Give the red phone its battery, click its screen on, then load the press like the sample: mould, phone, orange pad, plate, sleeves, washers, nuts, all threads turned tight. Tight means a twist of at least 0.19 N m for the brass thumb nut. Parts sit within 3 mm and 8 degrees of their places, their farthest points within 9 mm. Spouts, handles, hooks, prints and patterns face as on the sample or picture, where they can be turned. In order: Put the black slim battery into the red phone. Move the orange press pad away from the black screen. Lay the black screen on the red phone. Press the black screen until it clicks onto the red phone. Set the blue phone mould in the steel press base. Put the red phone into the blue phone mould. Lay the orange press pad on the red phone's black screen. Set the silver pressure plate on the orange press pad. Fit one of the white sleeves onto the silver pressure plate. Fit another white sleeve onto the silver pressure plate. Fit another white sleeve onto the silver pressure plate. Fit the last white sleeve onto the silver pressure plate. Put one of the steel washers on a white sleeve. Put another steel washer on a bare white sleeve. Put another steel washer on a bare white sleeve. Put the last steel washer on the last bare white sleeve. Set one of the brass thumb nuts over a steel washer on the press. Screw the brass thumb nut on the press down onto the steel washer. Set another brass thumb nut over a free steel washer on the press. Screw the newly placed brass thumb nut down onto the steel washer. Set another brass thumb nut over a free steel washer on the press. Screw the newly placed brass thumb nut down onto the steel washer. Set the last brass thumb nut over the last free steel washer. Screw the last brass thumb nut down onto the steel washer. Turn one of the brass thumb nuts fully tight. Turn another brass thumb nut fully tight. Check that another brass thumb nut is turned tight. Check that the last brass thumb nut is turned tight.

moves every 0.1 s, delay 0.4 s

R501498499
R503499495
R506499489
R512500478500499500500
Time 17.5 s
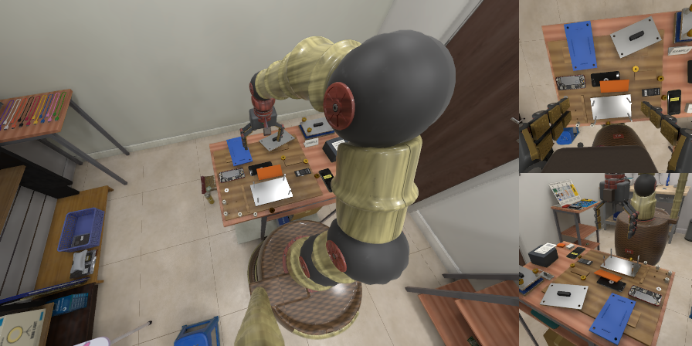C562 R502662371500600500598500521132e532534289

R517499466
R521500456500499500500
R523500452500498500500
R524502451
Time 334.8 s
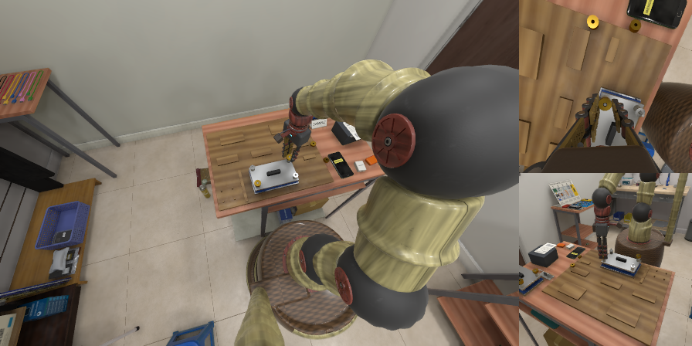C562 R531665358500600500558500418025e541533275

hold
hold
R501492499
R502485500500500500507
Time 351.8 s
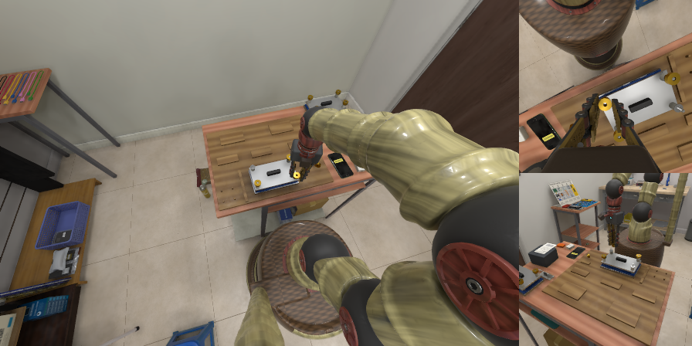C562 R536660334499600500401500513025e544532248

hold
hold
hold
hold
hold
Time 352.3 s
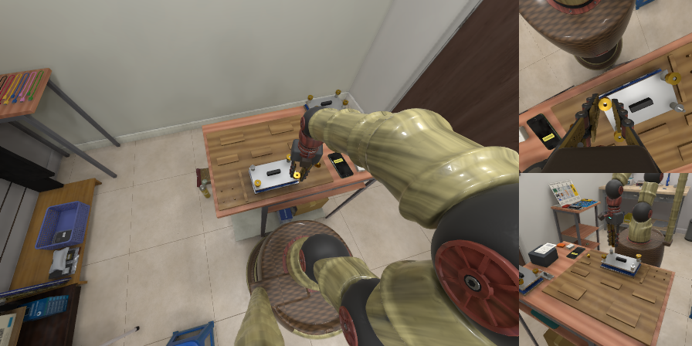C562 R536660334500600500401500513025e544532248

R502499501
R502499504501500500500
R502499508
R502500510502500499500
R502500509
R502500505
R502501501
R501502499
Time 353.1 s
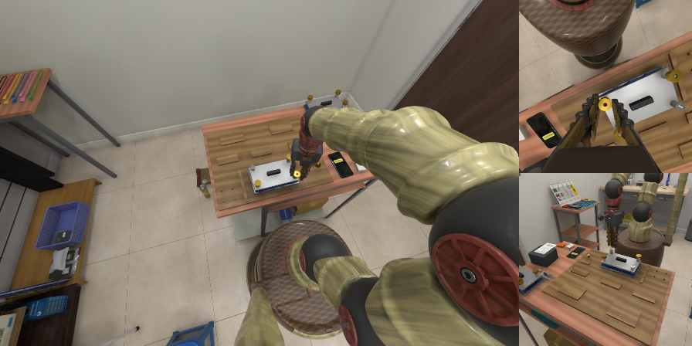C562 R536660336500600500401500513025e544532250

R501502499
R501502500
hold
hold
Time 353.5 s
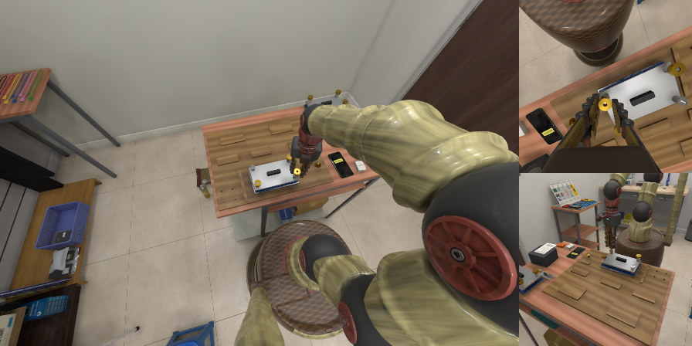C562 R537661339500600502401500513025e544532252

R501498499
hold
hold
hold
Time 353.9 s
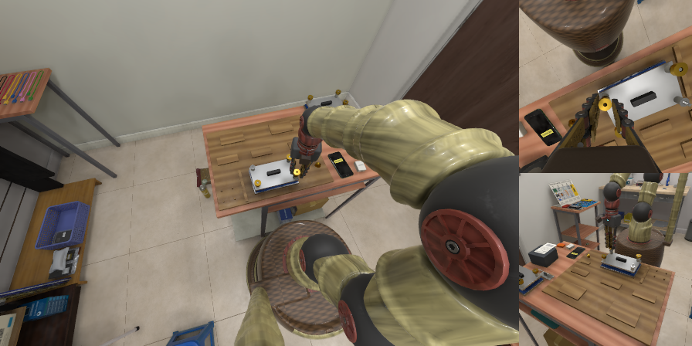C562 R537662339500600502401500513025e544532253

R501500499
R501502500499500500500
R501503500
R501502500499500501500
hold
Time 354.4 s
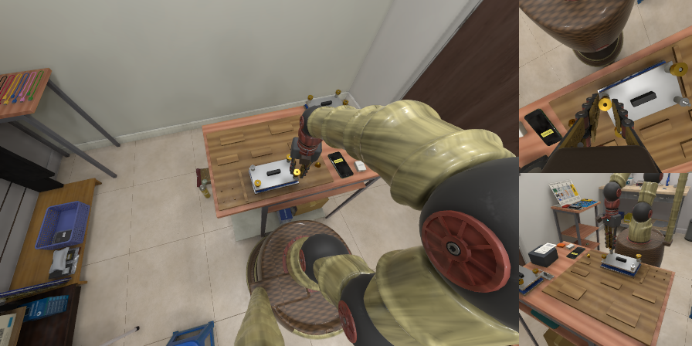C562 R537662339500600502401500513025e544532253

hold
R501499500500523500500
R501499500500546500500
R501499499500557500500
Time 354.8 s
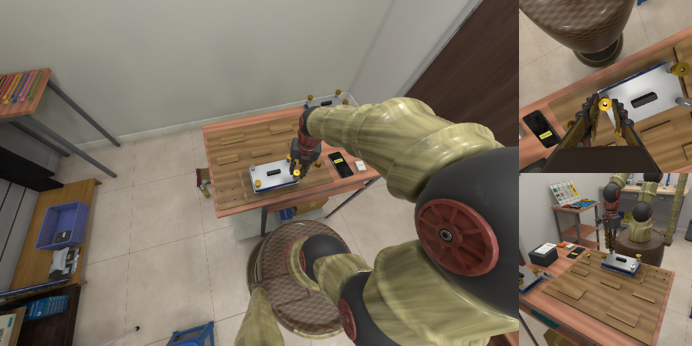C562 R537664339500600500401500513025e543532255

R501499499500558500500
R501499499500558500500
R501499499500558500500
R501499499500558500500
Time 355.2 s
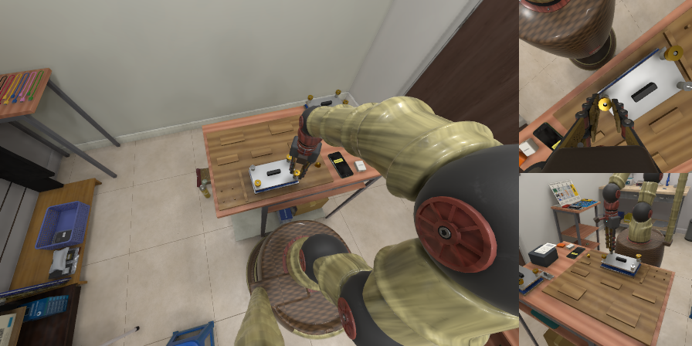C562 R537664339500600500410500543025e543532255

R501499499500558500500
R501499499500558500500
R501499499500559500500
R501499499500559500500
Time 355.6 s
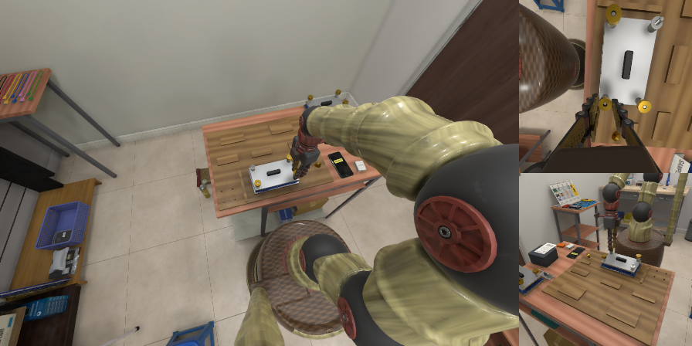C562 R537664339500600500471500596025e543532255

R500499499500558500500
R500499499500558500500
R500499499500558500500
R500499499500558500500
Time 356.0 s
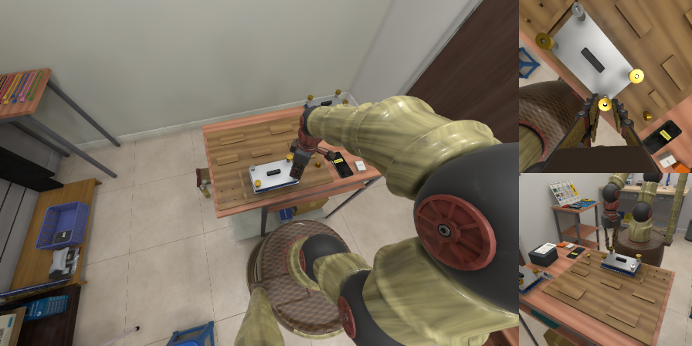C562 R537664339500600500552500586025e543532256

R500499499500558500500
R500499499500558500500
R500499499500558500500
R500499500500558500500
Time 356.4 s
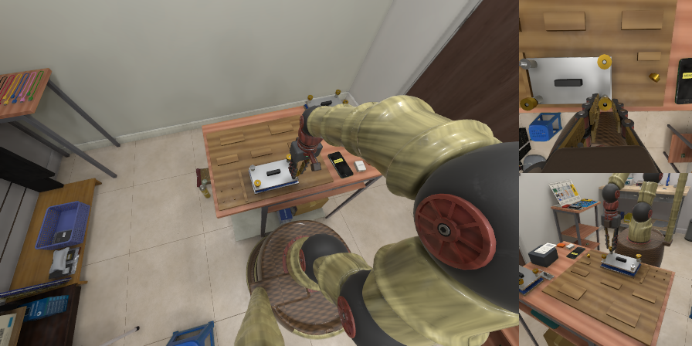C562 R537664339500600500596500529025e543532256

R500499500500559500500
R500499500500559500500
R500499500500558500500
R500499500500558500500
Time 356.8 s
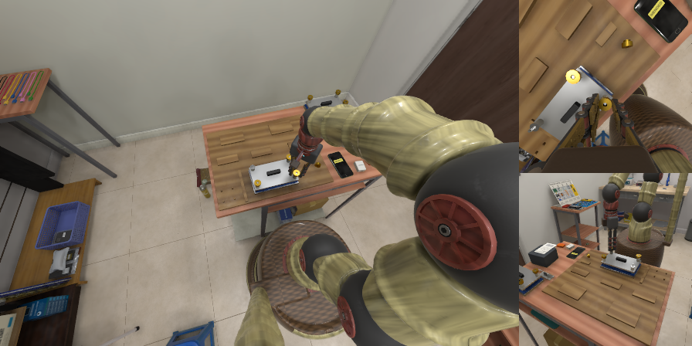C562 R537664339500600500580500440025e543532256

R500499500500558500500
R500498500500558500500
R501498500500558500500
R501498500500558500500
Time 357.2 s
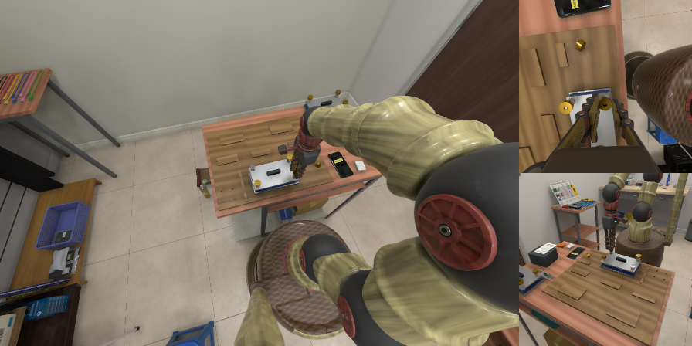C562 R537664339500600500509500400025e543532256

R501499500500554500510
R501499500500535500508
R501499500500514500500
hold
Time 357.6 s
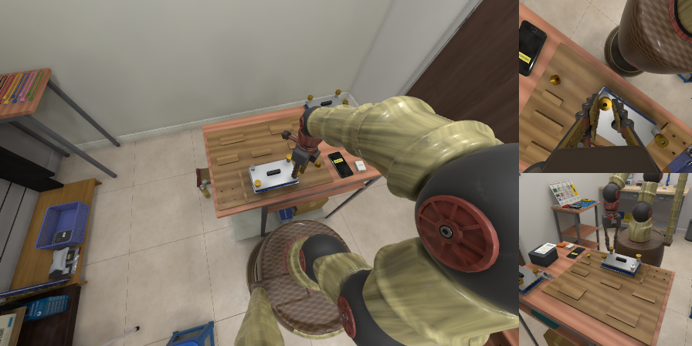C562 R537664339500600500432500426025e543532255

hold
hold
hold
hold
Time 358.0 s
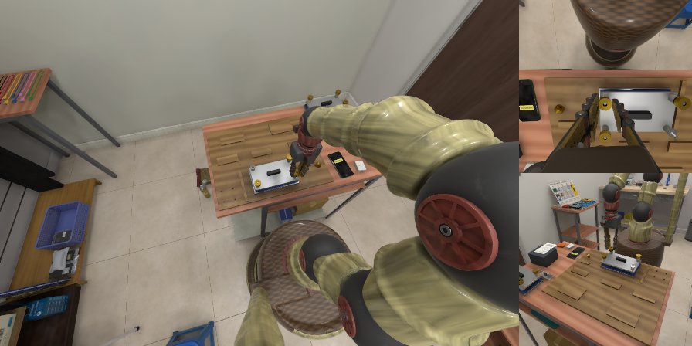C562 R537664339500600500405500470029e543532256

R501499499500477500500
R501499499500454500500
R501498499500443500500
R501498499500442500500
R501499499500441500500
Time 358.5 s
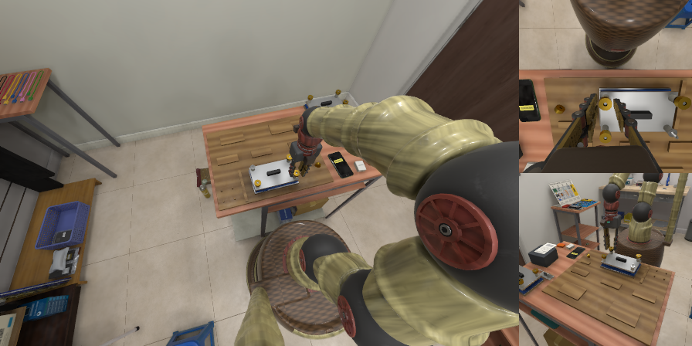C562 R537664339500600500405500470033e543532256

R501499500500442500500
R501499500500442500500
R501498499500442500500
R501499499500442500500
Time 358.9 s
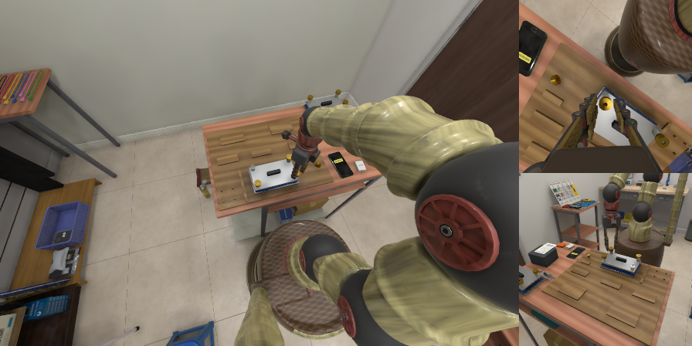C562 R537664339500600500449500414033e543532255

R501498499500442500500
R501499499499442500500
R501499499500442500500
R500499500500442500500
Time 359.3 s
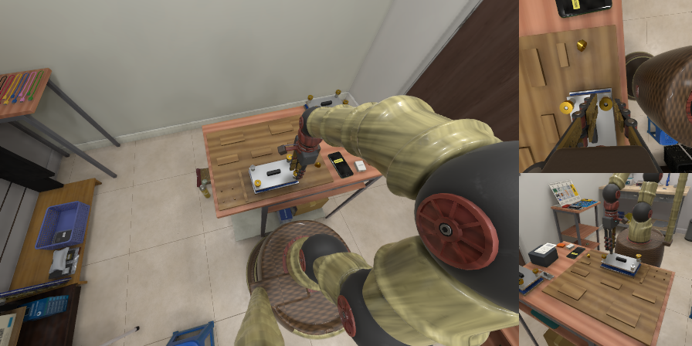C562 R537664339500600500530500405033e543532255

R501498499500442500500
R501498499500442500500
R501499499500442500500
R501499500500441500500
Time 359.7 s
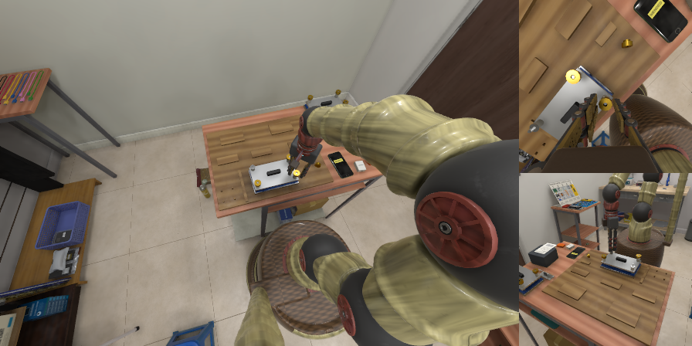C562 R537664339500600500591500458033e543532256

R501499500500441500500
R501499499500442500500
R501499499500442500500
R500498499500442500500
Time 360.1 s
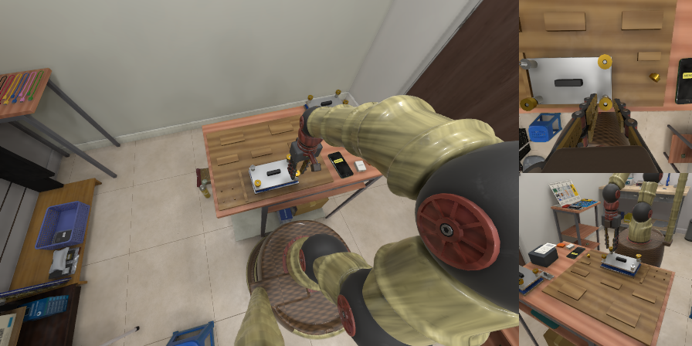C562 R537664339500600500592500539033e543531256

R500498499500442500500
R501499499500442500500
R501499499500442500500e500502500
R501499499500442500500
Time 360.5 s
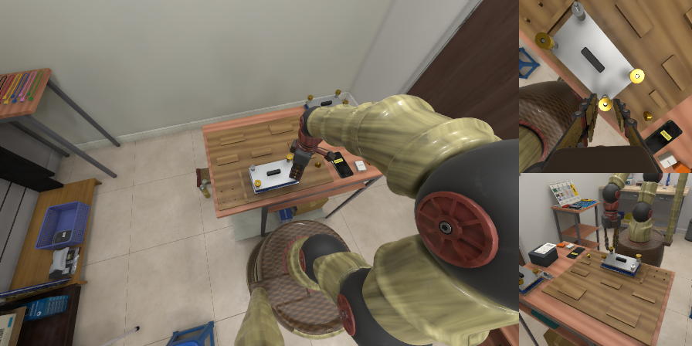C562 R537664339500600500532500595033e543531256

R501498499500442500500
R501498500500442500500
R501499500500446501500
R501499499500465501500
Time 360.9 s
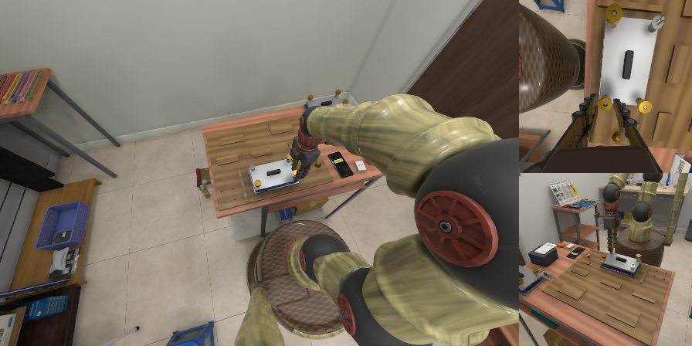C562 R537664339500600500452500588033e543531256

R501499499500486500500
hold
R500499499500500500484
hold
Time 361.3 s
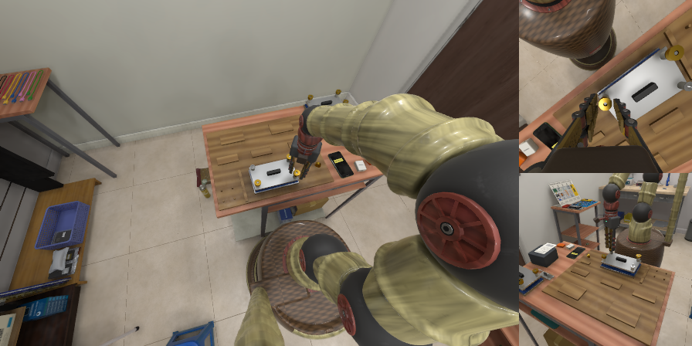C562 R537663339500600500403500525033e543531256

hold
hold
hold
hold
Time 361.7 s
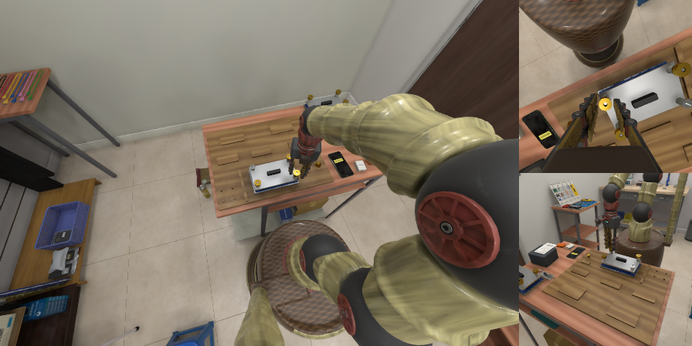C562 R537664339500600500401500513033e543531256

hold
hold
hold
hold
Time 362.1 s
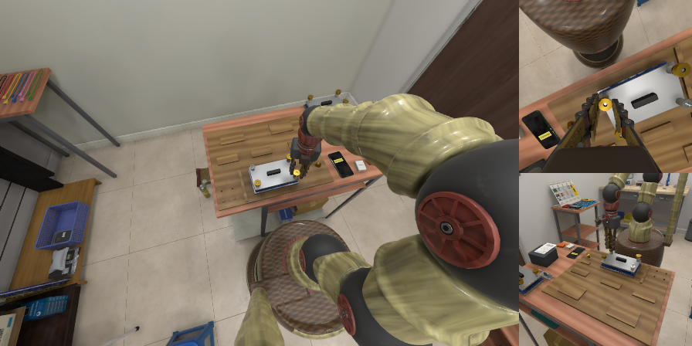C562 R537664339500600500401500513026e543531256

R501498500501500500490
hold
R501498499500504500500
R501498499500523500500
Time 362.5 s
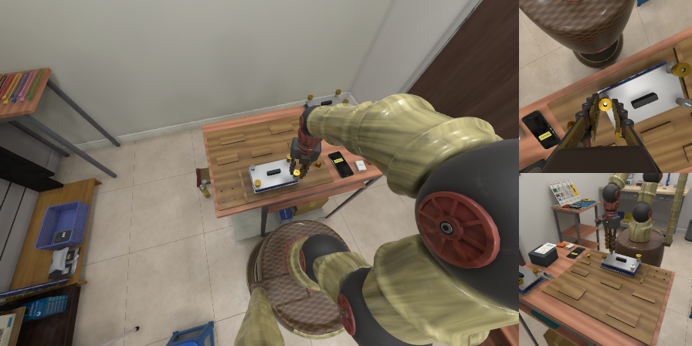C562 R537664339500600500401500513025e543531256

R501498499500544500500
R501498499500556500500
R501498499500558500500
R501498499500558500500
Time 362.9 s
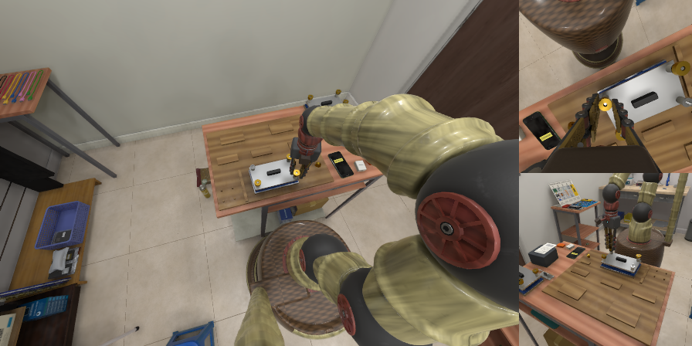C562 R537664339500600500402500518025e543531256

R501498499500558500500
R501498499500558500500
R501498499500558500500
R501498499500558500500
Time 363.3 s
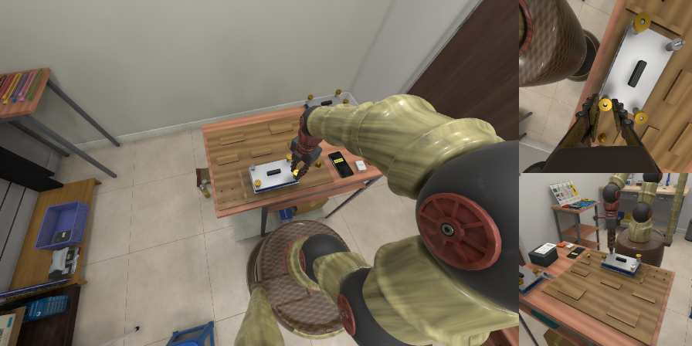C562 R537664339500600500443500582025e543531255

R501498499500559500500
R501498499500559500500
R501498499500558500500
R501498499500558500500
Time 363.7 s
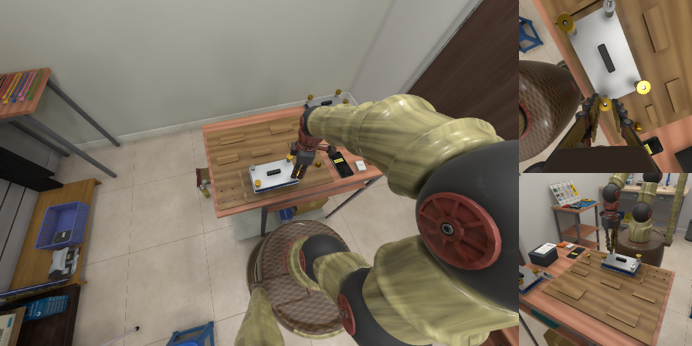C562 R537664339500600500522500597025e543531255

R501498499500558500500
R501498499500558500500
R500498499500558500500
R500498499500558500500
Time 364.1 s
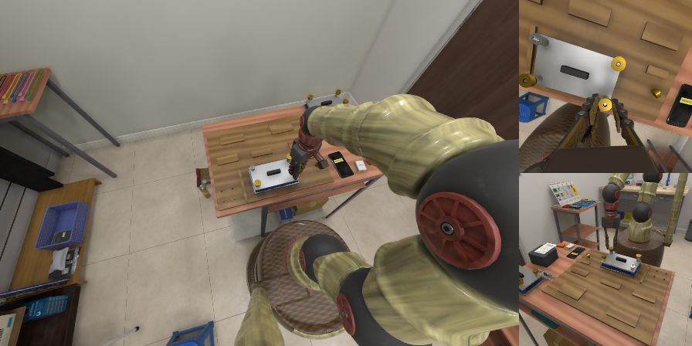C562 R537664339500600500587500548025e543531256

R500498499500558500500
R500498499500558500500
R500497499500558500500
R500497499500558500500
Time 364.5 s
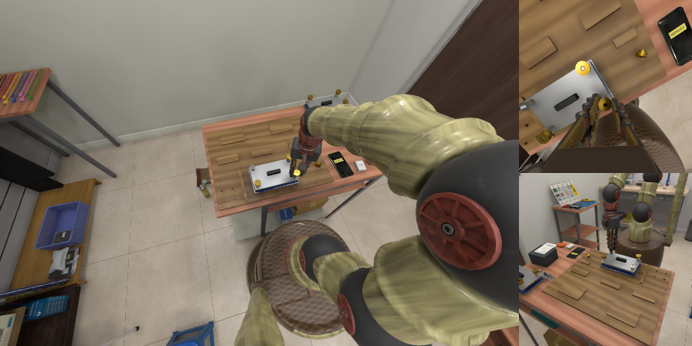C562 R537664339500600500595500468025e543531256

R500497499500559500500
R500497499500559500500
R500497499500558500500
R500497500500558500500
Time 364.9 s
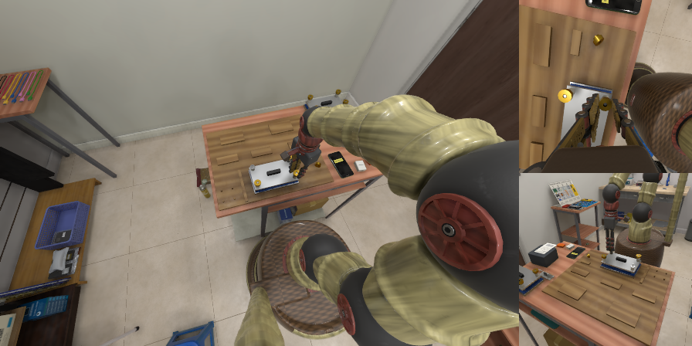C562 R537664339500600500540500408025e543531255

R501497500500558501500
R501497500500558501500
R501497500500554500510
R501497500500535500509
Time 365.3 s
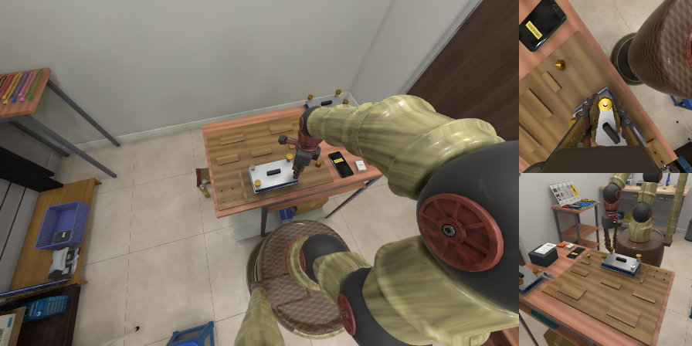C562 R537664338500600500458500409025e543531255

R501497500500514500500
hold
hold
hold
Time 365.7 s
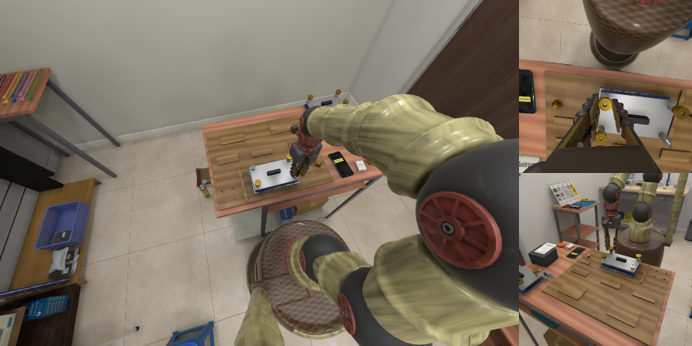C562 R537664339500600500406500465025e543531256

hold
R501498499
hold
hold
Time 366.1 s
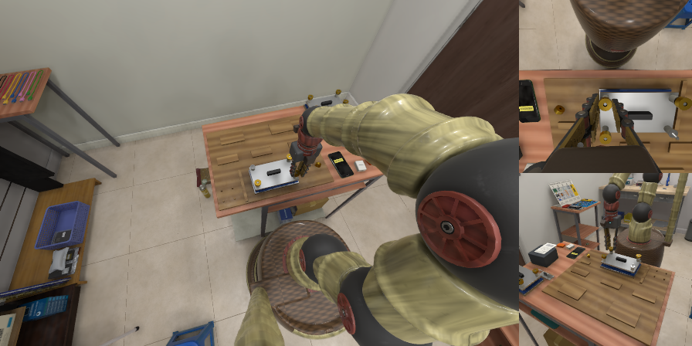C562 R537664339500600500405500470025e543531256

hold
R501499499500477501500
R501499499500454501500
R501499499500443500500
R501499499500442500500
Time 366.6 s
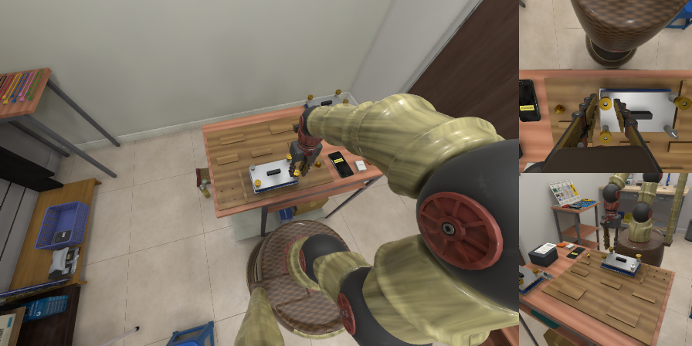C562 R537663339500600500405500470034e543531256

R500499499500442500500
R501498500500442500500
R501498499500442500500
R501499499500442500500
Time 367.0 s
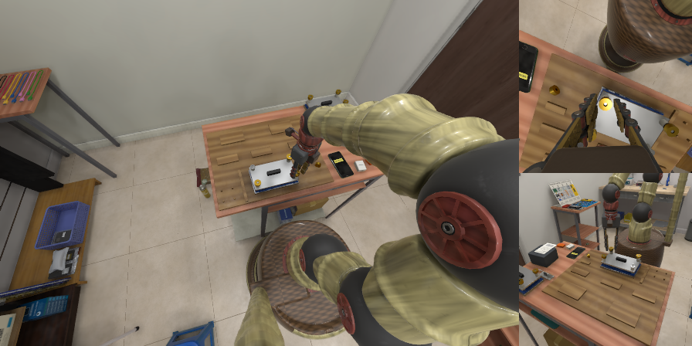C562 R537664339500600500432500426034e543531256

R501499499500442500500
R501499499500442500500
R501498499500442500500
R501498499500441500500
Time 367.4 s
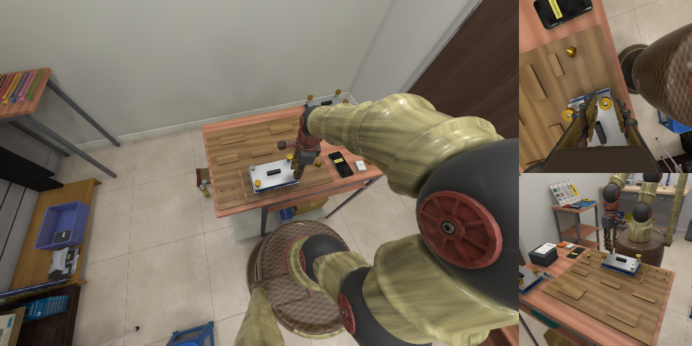C562 R537663339500600500509500400034e543531256

R501499500500441500500
R501499500500442500500
R501499499500442500500
R501498499500442500500
